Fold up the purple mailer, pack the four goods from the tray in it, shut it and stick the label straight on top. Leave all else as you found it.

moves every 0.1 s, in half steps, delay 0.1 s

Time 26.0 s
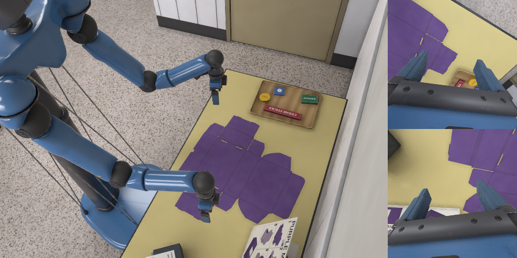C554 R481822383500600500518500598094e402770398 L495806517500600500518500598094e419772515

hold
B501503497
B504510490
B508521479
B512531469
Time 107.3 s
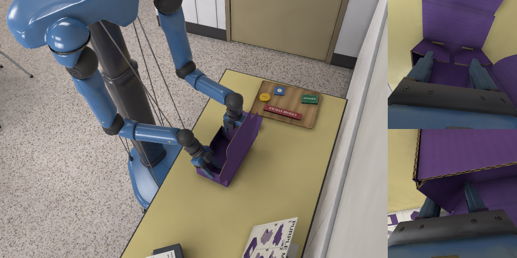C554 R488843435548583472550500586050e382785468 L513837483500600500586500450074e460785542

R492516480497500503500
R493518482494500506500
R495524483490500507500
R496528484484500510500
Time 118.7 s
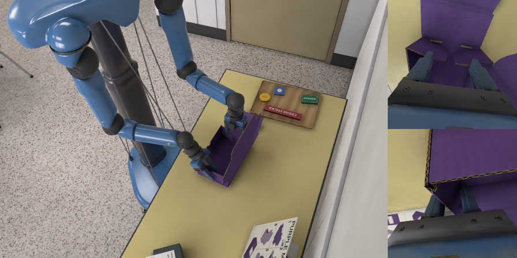C554 R486846431547582468550504586022e382785468 L514837482500600499587500450075e460785541

R499514493487500507500
R499512496491500506500
hold
hold
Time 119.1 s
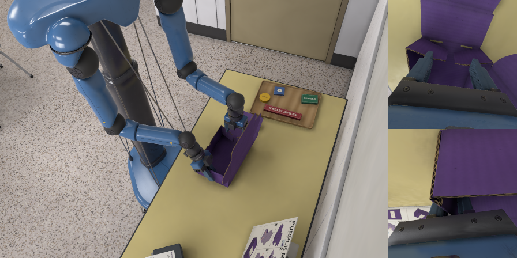C554 R486848430543582462550514586022e383785468 L514837482500600499587500450075e460784541

hold
R500502500499500501478
hold
hold
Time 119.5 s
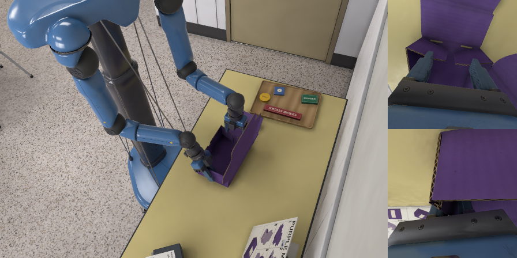C554 R485848430543582461550514585021e383785468 L514837482500600499587500450075e460785541

hold
R500502497
hold
hold
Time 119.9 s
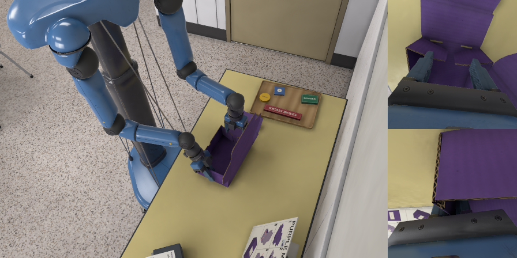C554 R485848430544582464549511586016e383785468 L514837482500600499587500450075e460784541

hold
R501508496494502503507
R503516494
R503522494
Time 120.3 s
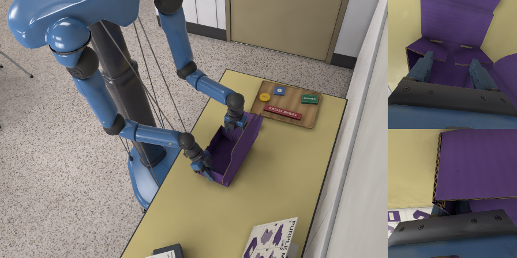C554 R486848430545582464549511586017e383785468 L514837482500600499587499450075e461784541

R503528494
R503530494496502504507
R501534496
R503536494496502501507
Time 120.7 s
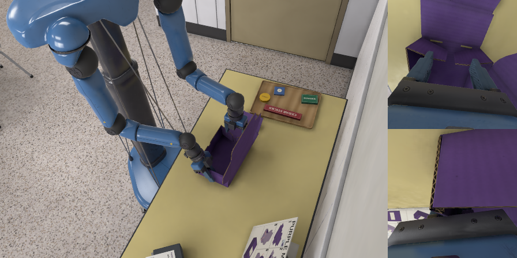C554 R485850430543582463550513586019e384785468 L514837482500600499587499450075e461784541

R503536494
R503534494
hold
hold
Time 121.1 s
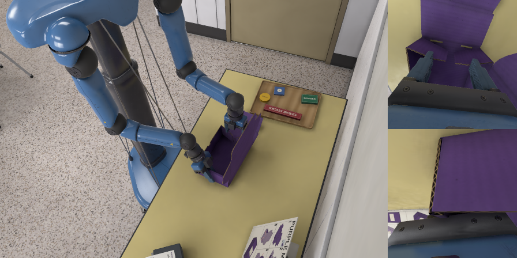C554 R485851430542583463550513586019e385785467 L514837482500600499587499450074e461784541

hold
R503534494
R503536494
hold
R503538494
hold
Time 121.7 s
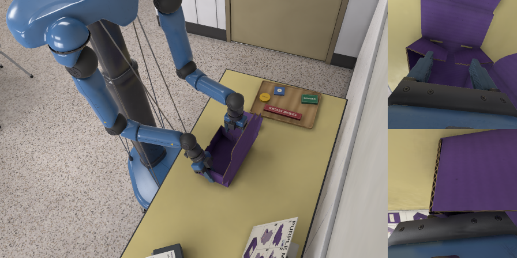C554 R485851430542583464550513586019e385785467 L513837482500600499587499450074e461784541

hold
hold
R503538494494502497510
R503538494493502496504
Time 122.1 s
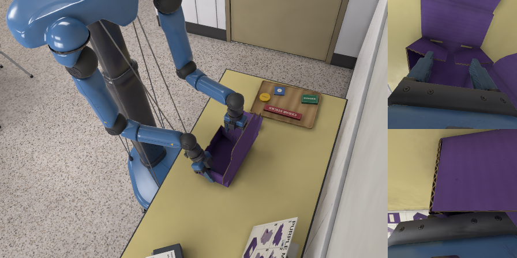C554 R485851430541584464549512586019e385785467 L513837482500600499587499450074e461784541

hold
hold
R503538494493502496500
R503536494
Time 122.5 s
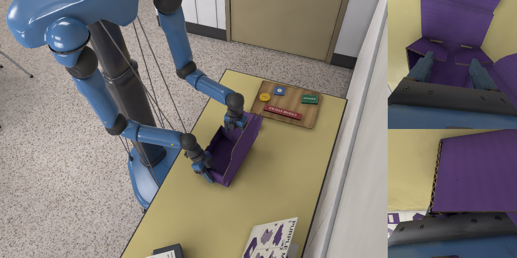C554 R485851430541584465549513586023e386785467 L513837482500600499587499450074e461784541

hold
hold
R503526494
R503514494
R503504494
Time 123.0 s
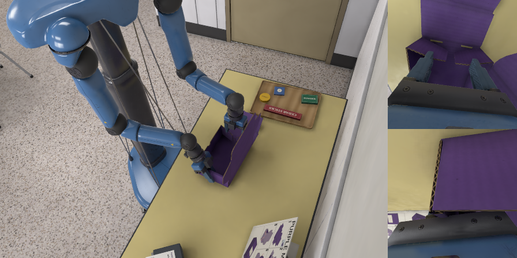C554 R485851430541584465548513587023e385785467 L513837482500600499587500450074e461785541

R504496496
R506490497
R506488497
hold
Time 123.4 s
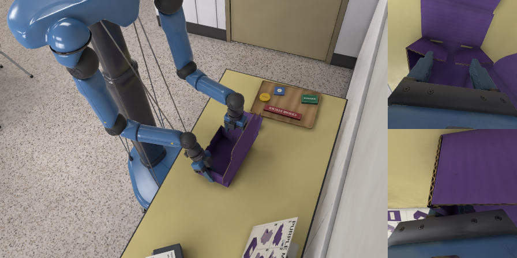C554 R486849430542582462550514586023e384785468 L513837482500600499587500450074e460785542

R504498499
hold
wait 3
R500502500
R499500501
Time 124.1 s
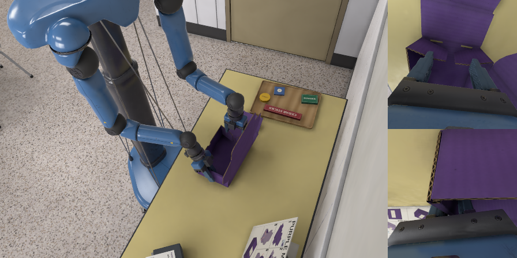C554 R486848430543582461550514585023e384785468 L513837482500600499587500450074e460785542

hold
hold
hold
R504456501504498499540
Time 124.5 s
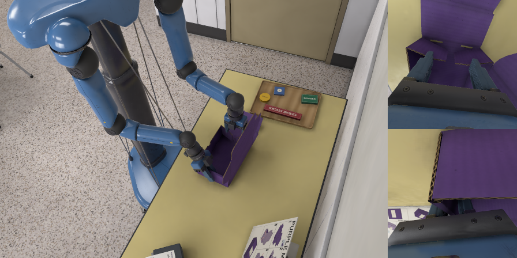C554 R485848430543582461550514585023e384785468 L513837482500600499587500450074e460785541

R507412504510494499540
R510418510508484503540
R512448516504474510540
R515474519501464516527
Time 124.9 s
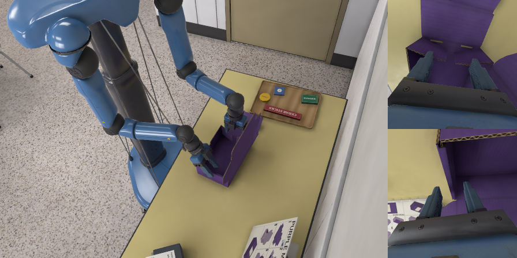C554 R487832432545585471539511591060e384785468 L513837482500600499587500450074e460785541

R514494520498458521500
R512504521498456524500
R510508521498454524500
R508508520498452521500
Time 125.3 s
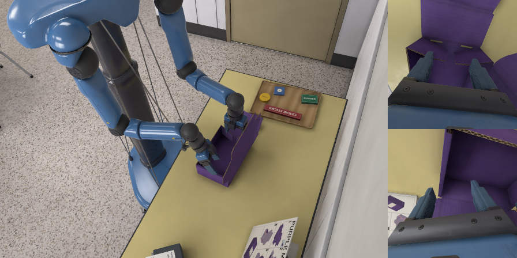C554 R489832437537591484505516599072e391785466 L513837482500600499587500450074e460785542

R510510519498454521500
R510510519497454523500
R510510521498452521500
R508510520498452521500
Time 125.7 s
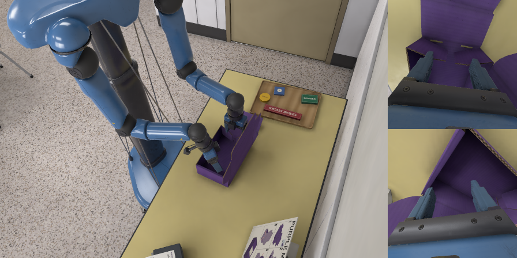C554 R491834441526596494466515593072e399783464 L513837482500600499587500450074e460785542

R510510519497452520500
R511512520498452518500
R510516521500454520500
R510522521498454518500
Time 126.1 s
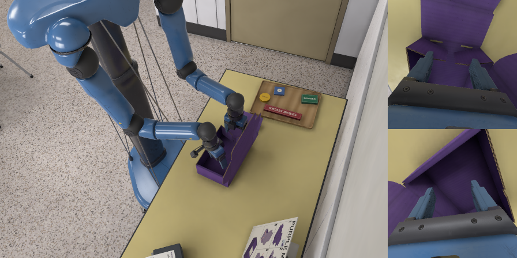C554 R493836446512599499433509574072e408781463 L513837482500600499587500450074e460785542

R511530520498456518500
R510548516498464516500
R507562510498474510500
R504564507500486506500
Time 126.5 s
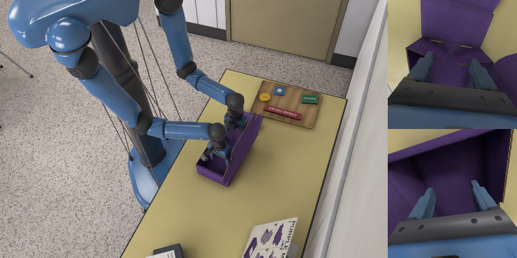C554 R494846450501600500415501552072e416778463 L513837482500600499587500450074e460785542

R503558503500494503500
R500550500
R501540499
R500530500
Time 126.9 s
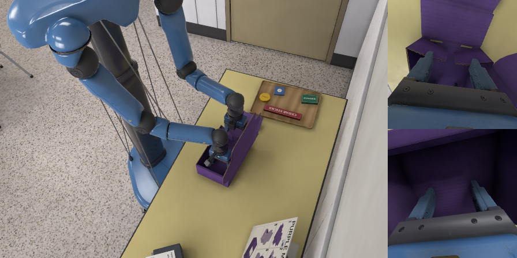C554 R495855450500600500413500550071e419777462 L513837482500600499587499450074e461784541

hold
hold
L510488519499490504460
L519468540496480510460
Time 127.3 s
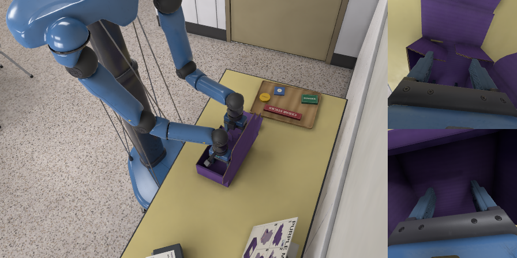C554 R495855450500600500413500550071e419777462 L514835484499600498588500453075e460785542

L530472560494470514460
L538492577491460517460
L545508587493456518460
L548514593494456520460
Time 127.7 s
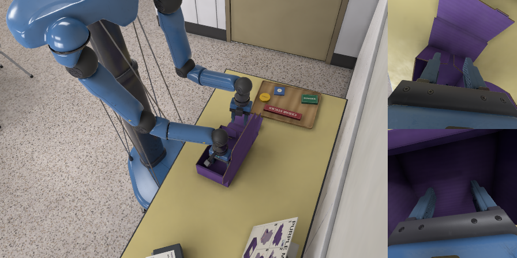C554 R495855450500600500413500550071e419777462 L521832500489599490597509479033e460785545

L548516590494454520467
L547520583495454518500
L543522570497454520500
L537524559497454520500
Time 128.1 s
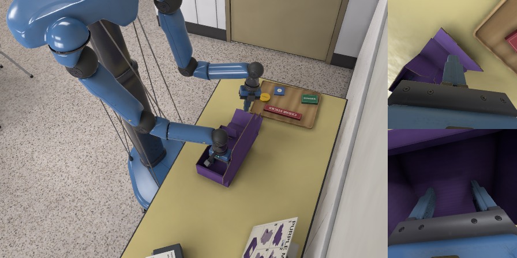C554 R495855450500600500413500550071e419777462 L530836519479596479596524513000e464784546

L533526546498454521500
L528528532500454520500
L521530516500454520500
L513532502498454521500
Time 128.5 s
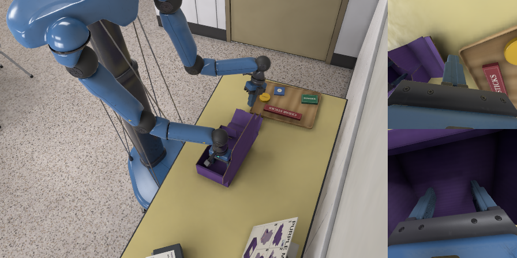C554 R495855450500600500413500550071e419777462 L534841527474591469581538545000e471783548

L509532486498454521500
L502534473500456520500
L495536460500456520500
L492534455498458521500
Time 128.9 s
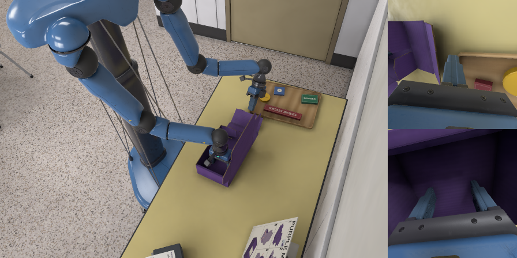C554 R495855450500600500413500550071e419777462 L534848522473587458554550568000e472783548

L498522469498474513500
L503510489
L503504497500498500500
L504502499
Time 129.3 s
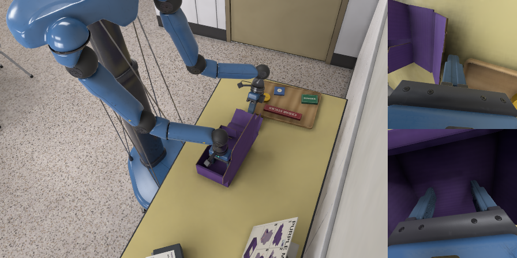C554 R495855450500600500413500550071e419777462 L533851518473585454543553573000e472783548

hold
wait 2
L506504500
hold
hold
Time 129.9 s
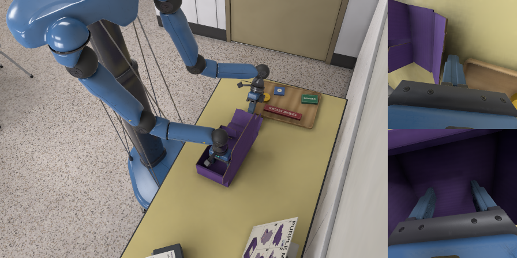C554 R495855450500600500413500550071e419777462 L533851518473585454543553573000e472783548

hold
L491514470
L480522445503498500500
L481520452514500495500
L488518467524500488500
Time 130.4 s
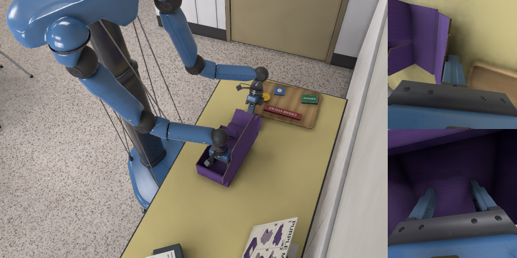C554 R495855450500600500413500550071e419777462 L530853512474586456543551575000e468784546

L496510479527500485500
L497508483529500483500
L497508486527500485500
L497508489523500486500
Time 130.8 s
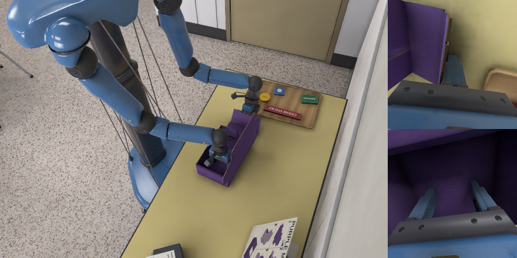C554 R495855450500600500413500550071e419777462 L528855508486596476548528583000e462785546

L499508487521500488500
L497506486519500490500
L500498489509500497500
L500488489496500504500
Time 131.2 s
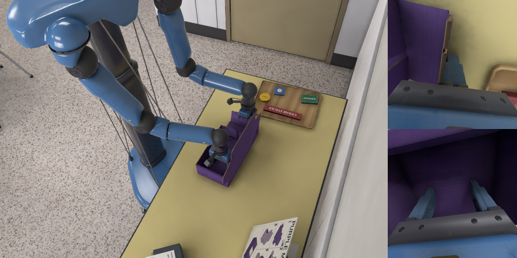C554 R495855450500600500413500550071e419777462 L527855506494599490550511586000e460785546

L502480490484500510500
L502476490476500515500
L499472487471500517500
L497468483470500515500
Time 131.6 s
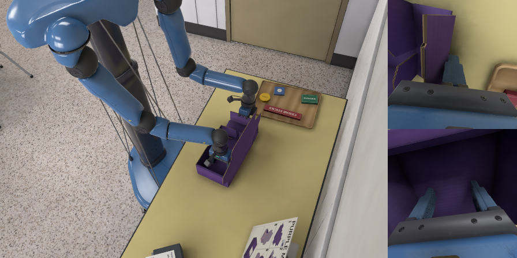C554 R495855450500600500413500550071e419777462 L526850504487597477548526584000e460785546

L495464480470498512500
L495462477469494508500
L493464473469490499500
L493466473469488494500
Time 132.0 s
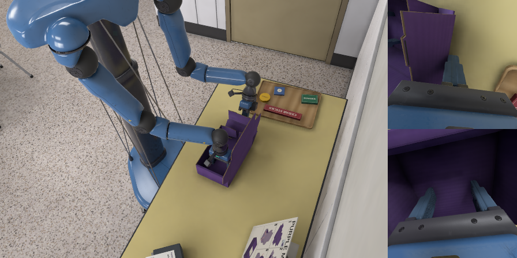C554 R495855450500600500413500550071e419777462 L524841500482587455543548576000e457785548

L492474469470486492500
L491482464472484491500
L488490462472482491500
L488494462475482491500
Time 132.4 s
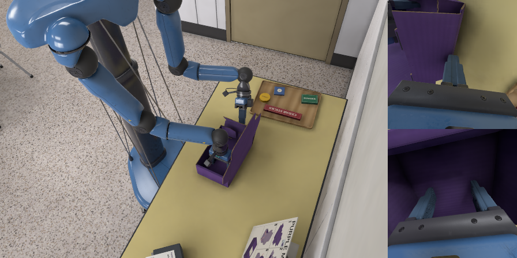C554 R495855450500600500413500550071e419777462 L521835493494576435539562568000e446785551

L493500473485490496500
hold
L506506497500500500500
hold
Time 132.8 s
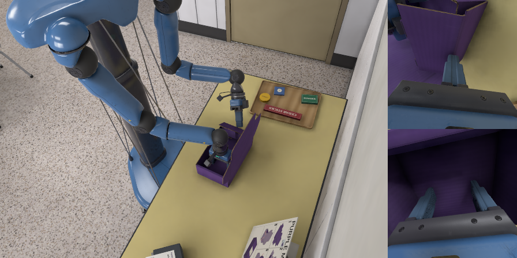C554 R495855450500600500413500550071e419777462 L518834489501569428537567564000e442784552

hold
L504506496501500501540
L504504496500500503540
L506504497500500500540
L506504497500500500540
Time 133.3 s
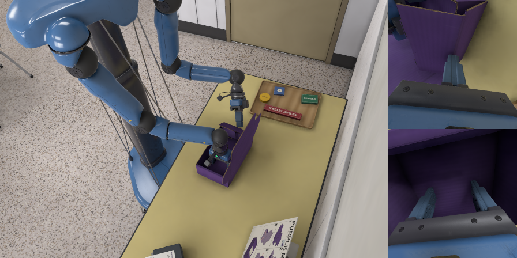C554 R495855450500600500413500550071e419777462 L519834489501569428537567564000e442784552

L504504496500500500540
L504504496501500501534
hold
hold
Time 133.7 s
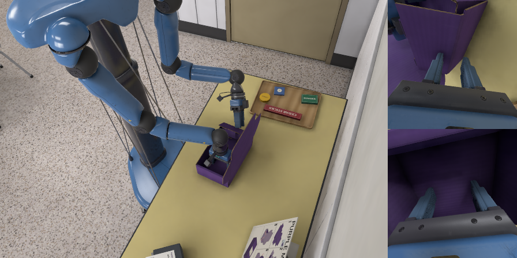C554 R495855450500600500413500550071e419777462 L519834489501569428537567565050e442784552

L503506494500500500500
L498512477499496496500
L492518460502494493500
L491516462510496490500
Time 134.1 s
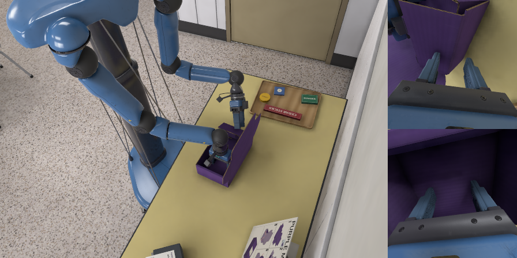C554 R495855450500600500413500550071e419777462 L517835486504569428537566565050e440784553

L493514470519498488500
L497514480524498485500
L500514489526498483500
L502516493527498479500
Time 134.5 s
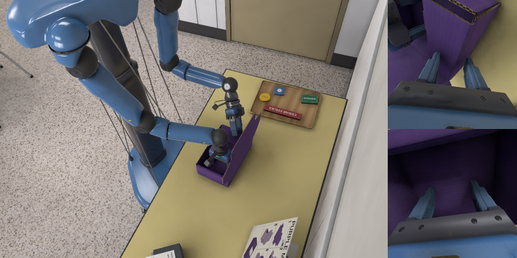C554 R495855450500600500413500550071e419777462 L515837481513578439542552574050e440783557

L503518494530498474500
L503520494532498469500
L506520494530498468500
L507520496530498468500
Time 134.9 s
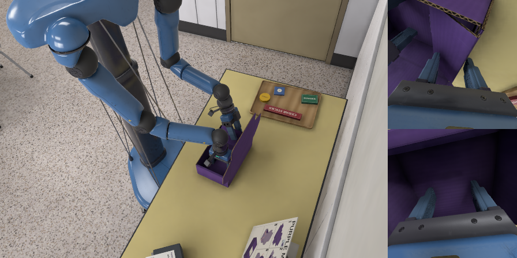C554 R495855450500600500413500550071e419777462 L515841480532585457549524584050e442783562

L507518496530496468500
L506512497520498481500
hold
hold
